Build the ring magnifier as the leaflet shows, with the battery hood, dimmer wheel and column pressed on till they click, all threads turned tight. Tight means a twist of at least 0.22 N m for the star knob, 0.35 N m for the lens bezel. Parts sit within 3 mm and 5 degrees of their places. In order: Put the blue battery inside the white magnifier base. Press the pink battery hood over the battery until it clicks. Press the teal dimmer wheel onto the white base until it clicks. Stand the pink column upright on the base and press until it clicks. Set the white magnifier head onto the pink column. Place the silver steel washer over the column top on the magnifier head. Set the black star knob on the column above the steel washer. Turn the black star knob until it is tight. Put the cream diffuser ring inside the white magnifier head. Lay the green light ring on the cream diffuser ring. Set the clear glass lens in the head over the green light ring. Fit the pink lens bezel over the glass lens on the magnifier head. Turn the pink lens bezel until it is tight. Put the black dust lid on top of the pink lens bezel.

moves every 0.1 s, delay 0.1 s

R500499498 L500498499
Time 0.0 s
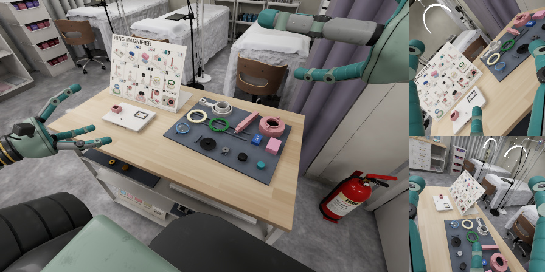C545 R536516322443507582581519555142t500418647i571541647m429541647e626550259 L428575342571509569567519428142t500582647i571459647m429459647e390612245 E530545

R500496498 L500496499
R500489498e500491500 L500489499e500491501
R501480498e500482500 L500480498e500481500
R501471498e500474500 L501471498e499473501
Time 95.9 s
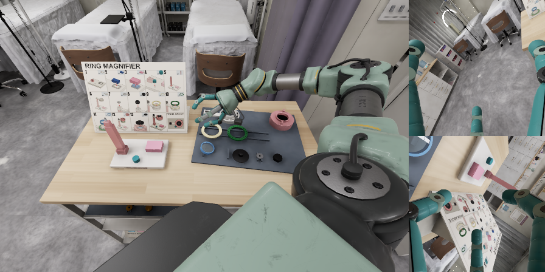C548 R501617380418554482447416489078t500453647i541524647m459523647e594558343 L372574201459510591590519538142t500582647i571459647m429459647e449611132 E460549

R532501521530483490500
R530502521528483487500
R528501522527482484500
R527501523525482481500
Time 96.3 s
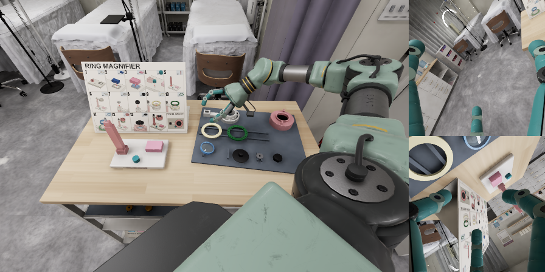C548 R512618388429570488443433452078t500453647i541524647m459523647e595556343 L372574201459510591590519538142t500582647i571459647m429459647e449611132 E460549

R525502524523481479500
R523503525520481477500
R522503525517481475500
R521504527515480474500
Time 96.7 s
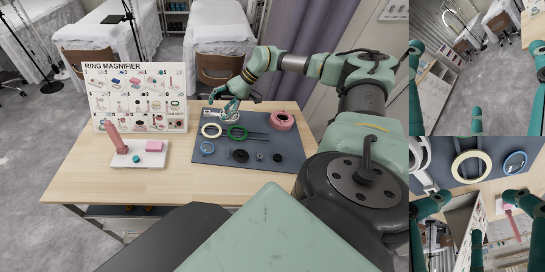C548 R520620396451587493444463426078t500453647i541524647m459523647e591554346 L372574201459510591590519538142t500582647i571459647m429459647e449611132 E460549

R520505528513480473500
R519507531511479473500e462492522
R518510533509479474500e457492523
R515512534506480477500
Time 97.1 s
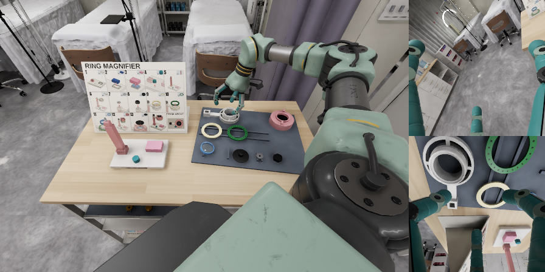C548 R529624409484599498460492409078t500453647i541524647m459523647e580552352 L372574201459510591590519538142t500582647i571459647m429459647e449611132 E460549

R512515532504482481500
R508517523502487487500
R505518514502492492500
R503513505
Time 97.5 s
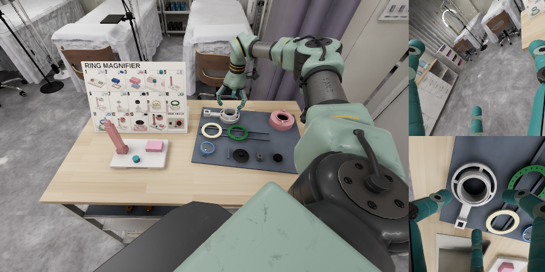C548 R532629416499600499472499404078t500453647i541524647m459523647e567553357 L372574201459510591590519538142t500582647i571459647m429459647e450611132 E460549

R501506501501498499500
R500501500
hold
hold
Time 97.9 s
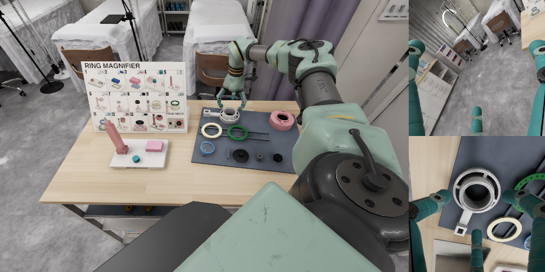C548 R532631417500600500474500403078t500453647i541524647m459523647e566554358 L372574201459510591590519538142t500582647i571459647m429459647e449611132 E460549

hold
hold
hold
R500498498
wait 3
R500507498
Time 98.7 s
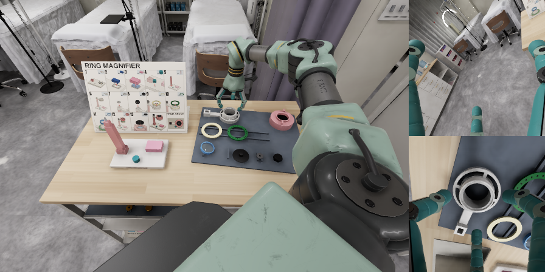C548 R532631417500600500474500403078t500453647i541524647m459523647e566554357 L372574201459510591590519538142t500582647i571459647m429459647e449611132 E460549

R500517498500501500500
R500525498
R500527499
R501524499
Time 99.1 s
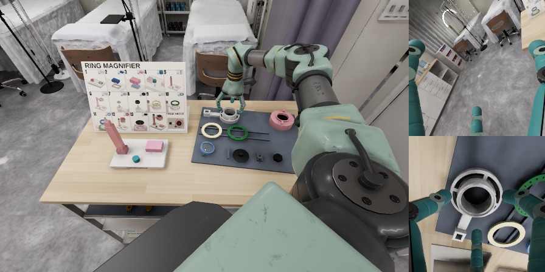C548 R532640416500600500473500404078t500453647i541524647m459523647e564558358 L372574201459510591590519538142t500582647i571459647m429459647e449611132 E460549

R500518499
R500510499
hold
hold
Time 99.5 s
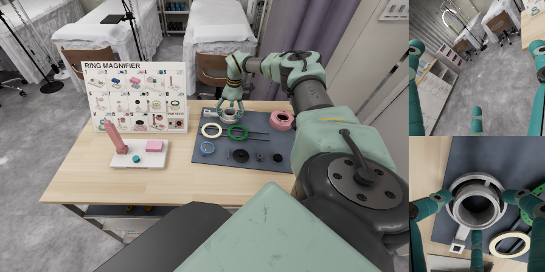C548 R532644416500600500473500404078t500453647i541524647m459523647e563560358 L372574201459510591590519538142t500582647i571459647m429459647e449611132 E460549

Rt500504500i496498500m504498500
Rt500512500i490494500m511494500
Rt500512500i490494500
Rt500512500i490494500m511494500
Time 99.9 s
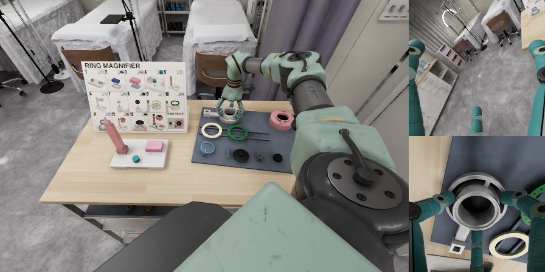C548 R532644416500600500473500404062t500461647i534520647m466520647e563560358 L372574201459510591590519538142t500582647i571459647m429459647e449611132 E460549

Rt500504499i494497499m506496498
Rt500514495i481489493m520488492
Rt500524490i469482485m531481484
Rt500527489i467481483m533481483
Ri468482484
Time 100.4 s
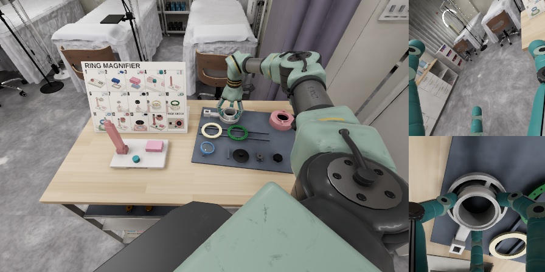C548 R532644416500600500473500404059t500463646i533519646m467519646e563560358 L372574201459510591590519538142t500582647i571459647m429459647e449611132 E460549

R500498499
Rt500525491
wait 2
R500494499
R500489499
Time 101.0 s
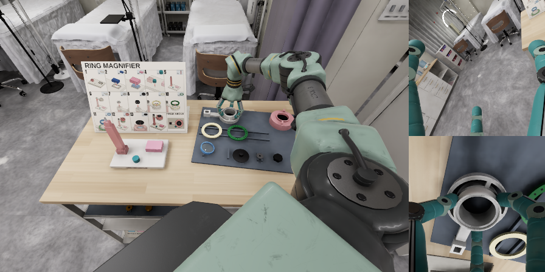C548 R532644416500600500473500404059t500463646i533519646m468519646e563560358 L372574201459510591590519538142t500582647i571459647m429459647e449611132 E460549

R500480499
R500472498501500500500
R496459495505500502500
R492449490509499505500
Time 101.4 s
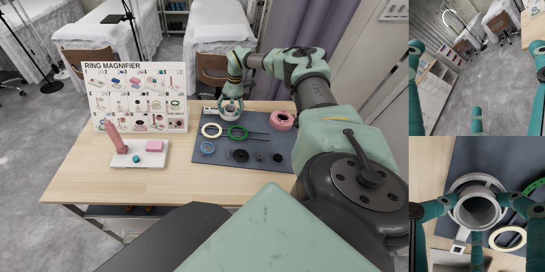C548 R531634416499600503473502404059t500463646i533519646m468519646e566556357 L372574201459510591590519538142t500582647i571459647m429459647e449611132 E460549

R489446485515499509500
R485449481519499513500
R482454478524499516500
R477455476527498519500
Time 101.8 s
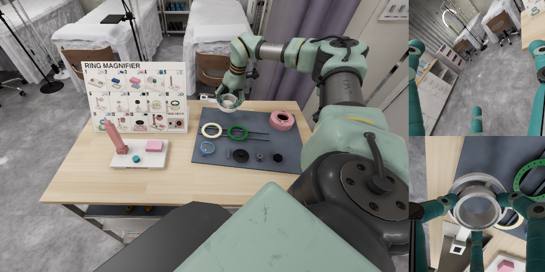C548 R526617411485595526473521406059t500463646i533519646m468519646e584550350 L372574201459509591590519538142t500582647i571459647m429459647e449611132 E460549

R471454473528498521500
R465453469526497523500
R457452464519496521500
R451452460512495517500
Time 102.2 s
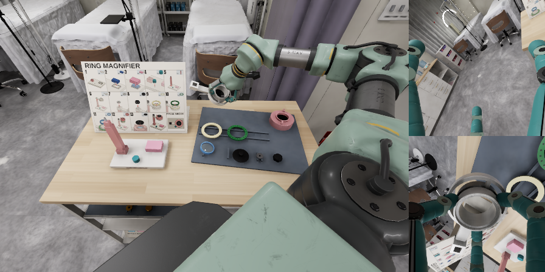C548 R513601402462578550468539414059t500464646i533519646m468519646e597551341 L372574201459509591590519538142t500582647i571459647m429459647e449611132 E460549

R445454459504494513500
R441458459498494510500e477489516
R438463458494494507500e466486523
R436467458491494505500i467483484e459482526
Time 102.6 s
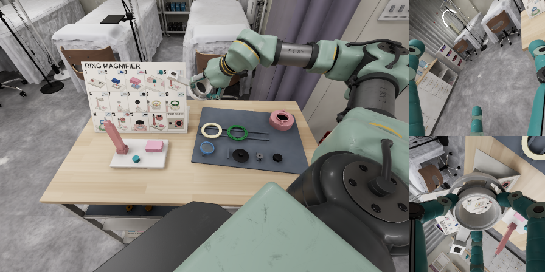C548 R495589390452574547469536412059t500464646i533519646m468519646e592548345 L372574201459510591590519538142t500582647i571459647m429459647e449611132 E460549

R435474458486494497500
R435478460481494489500
R437484463477495480500
R441490466477496475500
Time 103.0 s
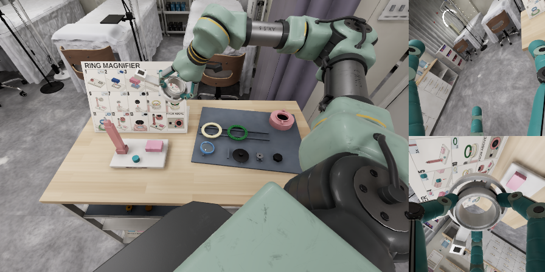C548 R473582376456585528477520405059t500464646i532519646m467519646e569539356 L372573201459510591590519538142t500582647i571459647m429459647e449611132 E460549

R443496468478497471500
R445502469481498470500
R448510471485499473500
R454518474490499479500
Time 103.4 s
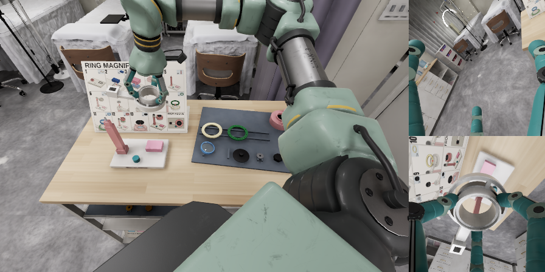C548 R456583366488599505484503401059t500464646i532519646m467519646e533528358 L372574201459510591590519538142t500582647i571459647m429459647e450611132 E460549

R468523482494499487500
R483524490
R496516497499500498500
R501508500
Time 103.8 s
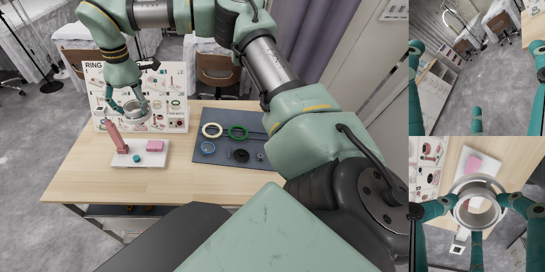C548 R448591361500600500485500401059t500464646i532519646m467519646e518530356 L372574201459510591590519538142t500582647i571459647m429459647e450611132 E460549

hold
hold
hold
R501499499
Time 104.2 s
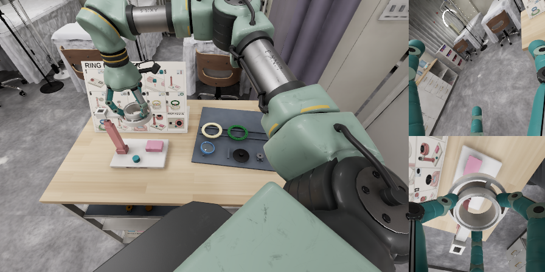C548 R447591361500600500485500401059t500464646i532519646m467519646e518530356 L372574201459509591590519538142t500582647i571459647m429459647e450611132 E460549

R501499500500500500500
R501498501500500499500
R501498502500500498500
R500499501
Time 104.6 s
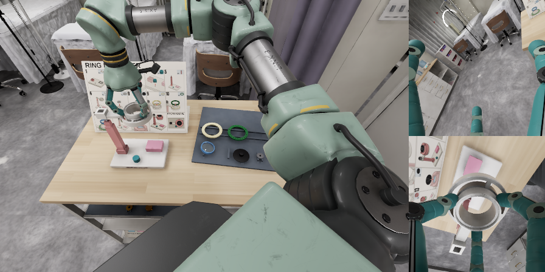C548 R447591361501600500484500401059t500464646i532519646m467519646e517530356 L372574201459509591590519538142t500582647i571459647m429459647e450611132 E460549

R500502500m534482483
R501504500
R502505500
R502505500
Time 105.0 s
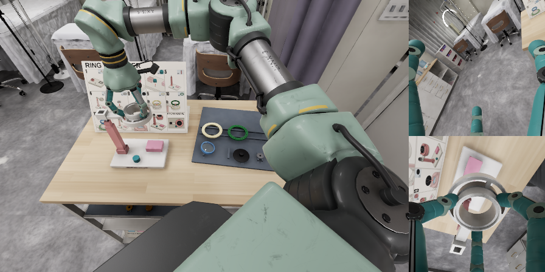C548 R447593362502600500485500401059t500464646i532519646m468519646e516531356 L372574201459509591590519538142t500582647i571459647m429459647e450611132 E460549

R502505500
R502506499
R502506499
R501506500
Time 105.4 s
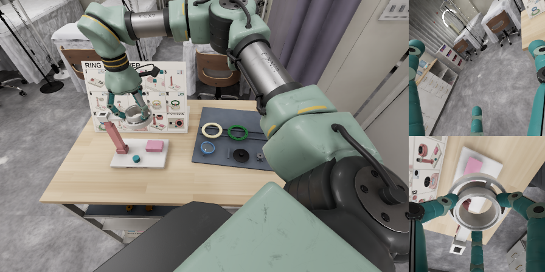C548 R447595361502600500485500401059t500464646i532519646m468519646e516532356 L372574201459509591590519538142t500582647i571459647m429459647e450611132 E460549

R501505500
R501505500
R501505499
R502506499
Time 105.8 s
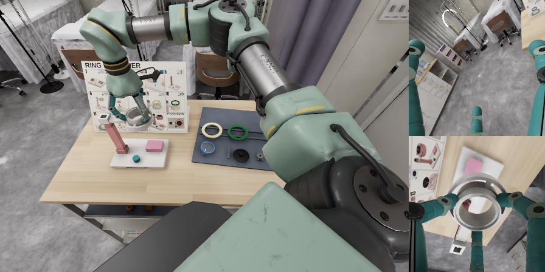C548 R447598362502600500485500401059t500464646i533519646m468519646e516534357 L372574201459509591590519538142t500582647i571459647m429459647e450611132 E460549

R502506500
R501507500i466482483m533482484
R501507500
R500508499
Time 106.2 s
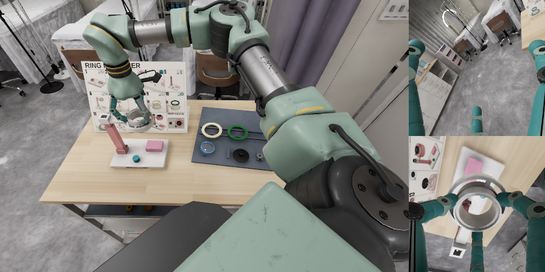C548 R447599362501600500484500401058t500463646i534519647m469519645e516535357 L372574201459509591590519538142t500582647i571459647m429459647e449611132 E460549

R500508499i466483483m531483486
R500497499500500499500
hold
hold
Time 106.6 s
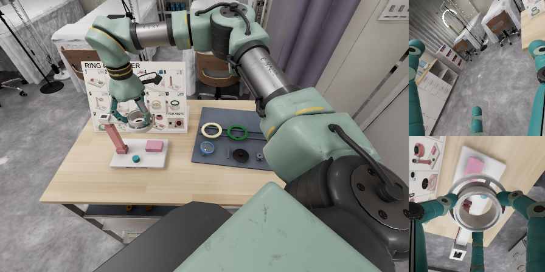C548 R447599362500600500484500401058t500463646i534518647m469519645e517535357 L372574201459509591590519538142t500582647i571459647m429459647e449611132 E460549

Ri464484482m530482487
hold
hold
R500500499499499499500
hold
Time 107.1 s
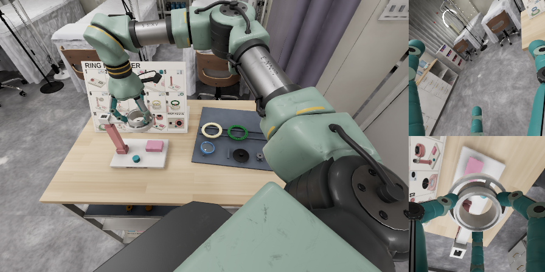C548 R447599362501600500484500401059t500463646i534519647m469519645e517535357 L372574201459509591590519538142t500582647i571459647m429459647e449611132 E460549

R500501499
R501501498
hold
R501501499
hold
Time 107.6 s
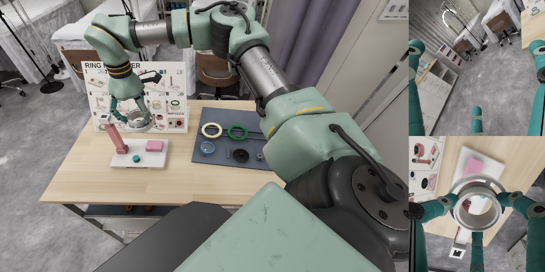C548 R447600362501600499484500401059t500463646i533519647m469519645e517535357 L372574201459509591590519538142t500582647i571459647m429459647e449611132 E460549

hold
R501500499
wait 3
R501499499
hold
hold
R501501499
hold
hold
R501500500
R500499500
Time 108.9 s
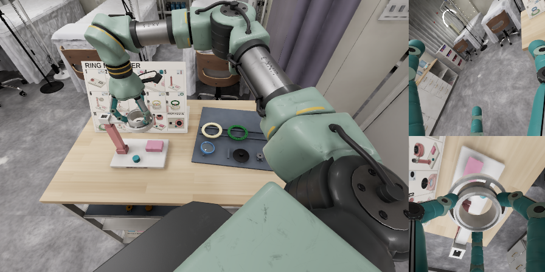C548 R447599362500600499485500401059t500463646i533519647m468519645e517535357 L372574201459509591590519538142t500582647i571459647m429459647e450611132 E460549

hold
R501500499
R501501499
Ri464484481m530482487
R501501500
R502500500
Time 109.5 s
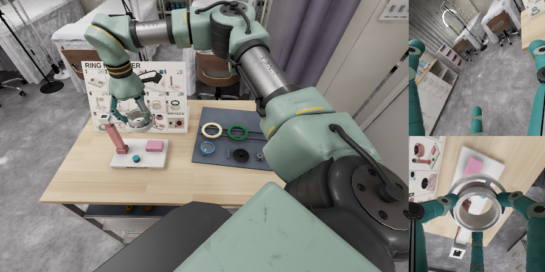C548 R447599362501600499485499401058t500464646i533519646m468519645e517535357 L372574201459509591590519538142t500582647i571459647m429459647e450611132 E460549

R501499499
hold
R501499499t500524491i466483482m533482485
R501500499
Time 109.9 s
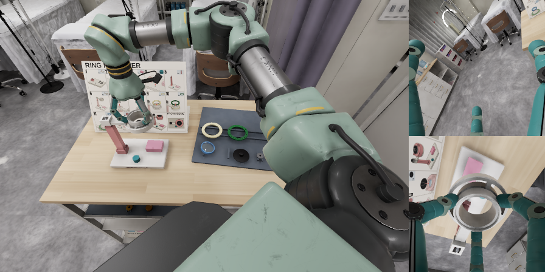C548 R447600362502600499485499401059t500464646i532520646m467519646e517535357 L372574201459510591590519538142t500582647i571459647m429459647e450611132 E460549

hold
R501501500500499498500
R501501500500498497500
R501501500499497495500
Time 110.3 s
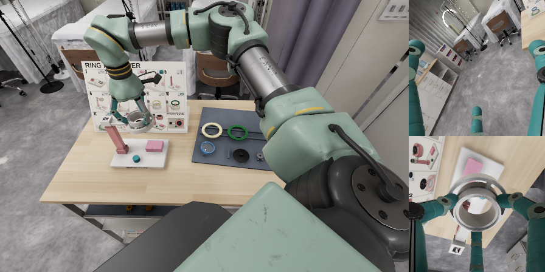C548 R447601362504600499486500401059t500464646i531520646m466518646e516535357 L372574201459510591590519538142t500582647i571459647m429459647e450611132 E460549

R501501499499498495500
R501502499499498495500i468482483m534483485
R501502499499498496500
R502502499
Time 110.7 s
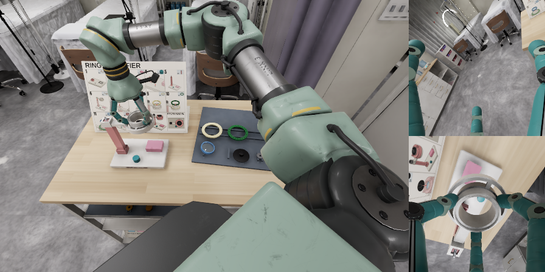C548 R447601362508600498489499401059t500463646i531520646m466518646e512535356 L372574201459509591590519538142t500582647i571459647m429459647e450611132 E460549

R502502499499499498500m534485486
R502503499499500500500
R502502499499500502500
R503501499500501503500
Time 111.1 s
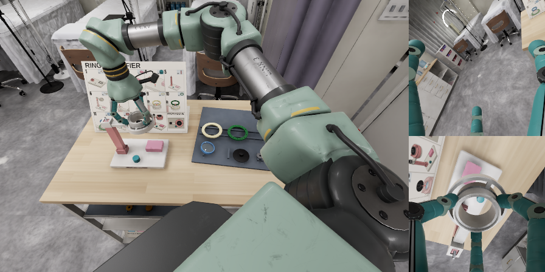C548 R447602362507600498488499401059t500463646i531520646m467518646e513535356 L372574201459509591590519538142t500582647i571459647m429459647e450611132 E460549

R503500499500501504500
R502500499501502503500
R502500499501501503500
R502500499501501501500
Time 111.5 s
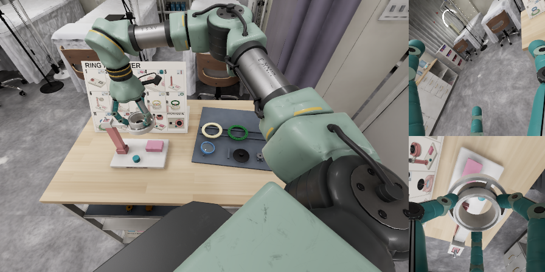C548 R447602362502600499487499401059t500463646i531520646m467519646e516536357 L372574201459509591590519538142t500582647i571459647m429459647e450611132 E460549

R501500500
R501501500501500498500
R501501500500500497500
R501501499500500497500i468481483m534484485
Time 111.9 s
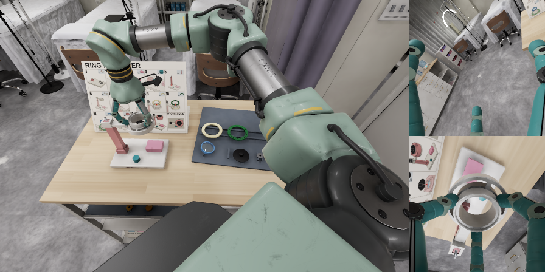C548 R447602362503600499486500401059t500464646i532520646m467519646e516537357 L372574201459509591590519538142t500582647i571459647m429459647e450611132 E460549

R501501499500499497500
hold
R502502500500499499500
R502502500499500500500
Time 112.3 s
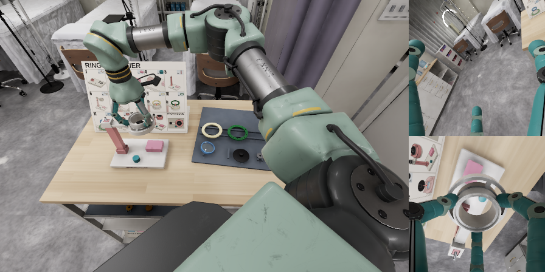C548 R447603362504600500487500401059t500463646i532519646m467519646e515536357 L372574201459509591590519538142t500582647i571459647m429459647e450611132 E460549

R502502499500500502500
R502501499500500503500
R502501499501500503500
R502500499500501503500
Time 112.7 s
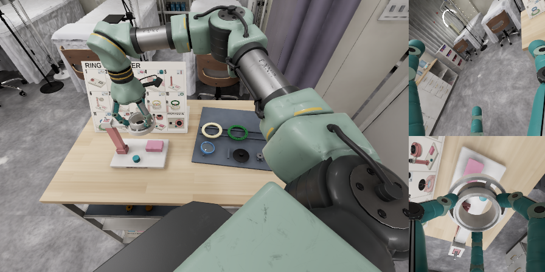C548 R447603362501600500486500401059t500463646i532519646m468519646e517537358 L372574201459509591590519538142t500582647i571459647m429459647e450611132 E460549

R502500500501501502500
R501500500
R501501499
hold
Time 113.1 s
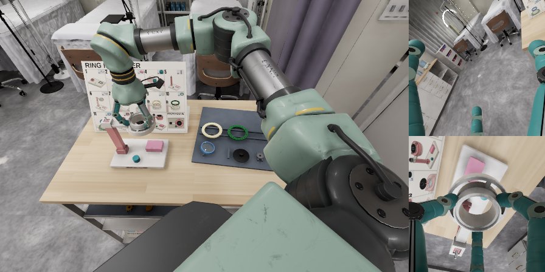C548 R447604362498600501485501401059t500463646i533519646m468519646e519538358 L372574201459509591590519538142t500582647i571459647m429459647e450611132 E460549

R501501499500500499500
R501501500499500498500
R501502500
hold
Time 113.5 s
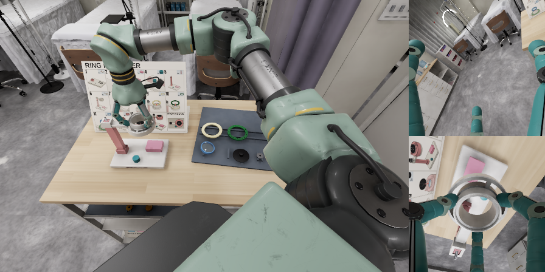C548 R447604362499600500485500401059t500464646i533519646m468519646e518538358 L372574201459509591590519538142t500582647i571459647m429459647e450611132 E460549

R501502500499499499500m532483486
hold
R501501500
R502501499499500500500
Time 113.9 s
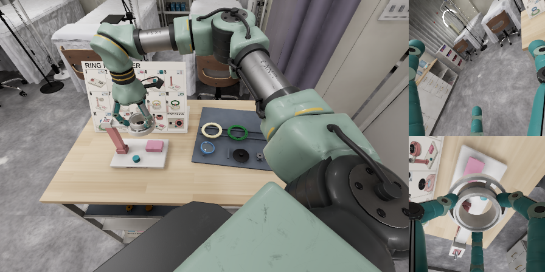C548 R447604362499600500486499401059t500464646i533519646m468519646e518538358 L372574201459509591590519538142t500582647i571459647m429459647e449611132 E460549

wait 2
R501500499
hold
R501501499
R501499500500500500500
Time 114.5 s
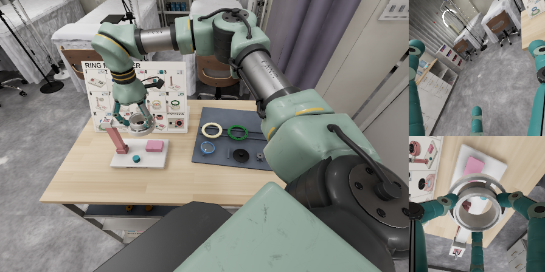C548 R447604362498600499485499401059t500464646i533519646m468519646e518538358 L372574201459509591590519538142t500582647i571459647m429459647e450611132 E460549

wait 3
Ri466483483
Rt500515496i478489492m520489494
R501498499t500503499i496498499m504498499
Rt500499500i501500500m499500500
Rt500498500i502501500m498501500
Rt500497500i502501500m498501500
Rt500494500i504502500m496503500
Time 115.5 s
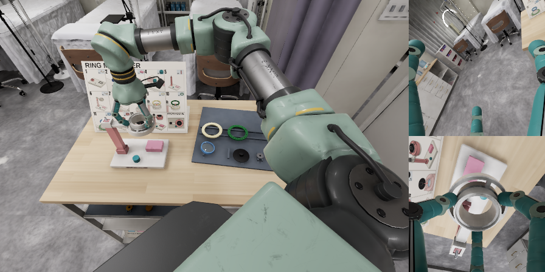C548 R447604362498600499485499401065t500461646i536521646m465520646e519538358 L372574201459510591590519538142t500582647i571459647m429459647e450611132 E460549

R502498500t500494500i504503500m495502500
Ri503502501
Rt500498501
hold
hold
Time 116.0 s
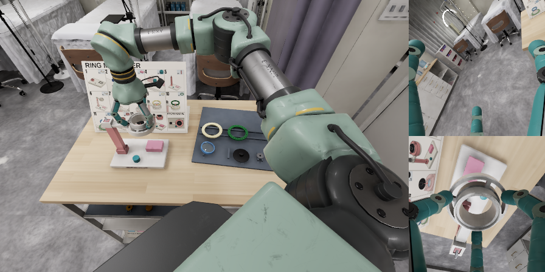C548 R448603362499600499485499401075t500454647i539523647m461522646e519538358 L372574201459509591590519538142t500582647i571459647m429459647e450611132 E460549

R502499501m500500501
hold
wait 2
R502495499
R502490499
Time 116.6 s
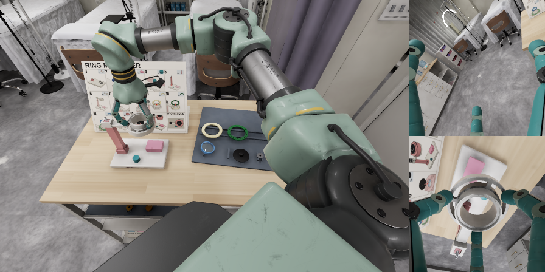C548 R448603362499600499485499401075t500454647i539523647m461522647e519538358 L372574201459509591590519538142t500582647i571459647m429459647e450611132 E460549

R502482500
R505476500
R522472499502504502500
R543472497504508504500
